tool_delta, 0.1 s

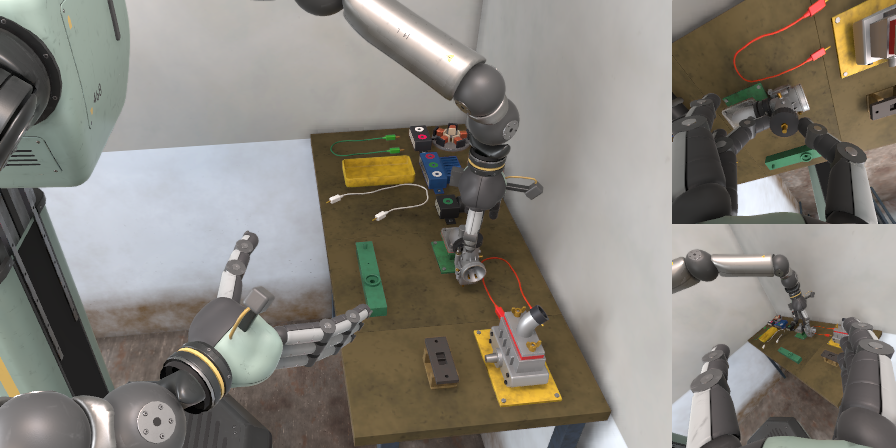R -46 495 493, 52 14 84, 77 35 -53, 126, tips 0 -75 145, 23 74 147, 0 74 147, -23 74 147. L 237 741 860, -1 100 0, -35 -1 -94, 28, tips 0 24 145, 23 -78 145, 0 -22 146, -23 -78 145. Camera 1575, -1 64 77, 100 1 0

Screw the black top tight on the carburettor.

R500500500500500500500 L498499500500500499487t500499500i500500500m500502500r500500500
